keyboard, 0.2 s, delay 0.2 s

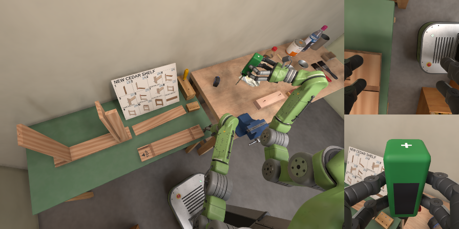R 458 547 546, -77 33 55, 57 -3 82, 34, tips 19 -21 144, 18 29 147, -18 28 147, -18 -22 143. L 366 944 303, 0 100 -1, 49 0 -87, 101, tips 18 59 147, 18 -59 147, -18 -58 147, -18 58 146. Base. Camera 1035, 10 90 43, 99 -11 0

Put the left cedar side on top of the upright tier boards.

R> d2 w1 x15 L> d1 B 7 18 -0.4
